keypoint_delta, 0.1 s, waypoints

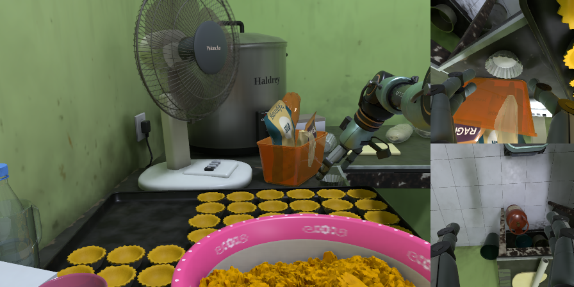R 889 177 769, 0 100 0, -99 0 15, 126, tips 0 -75 146, 12 74 147, -12 74 147. L 269 287 933, -35 81 47, -71 10 -69, 79, tips 0 49 146, 12 -48 147, -12 -48 147. Camera 1158, -1 22 97, 100 5 0

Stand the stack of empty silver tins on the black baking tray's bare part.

R500500500 L499519502506499507494501495t500496500i500505500m500505500
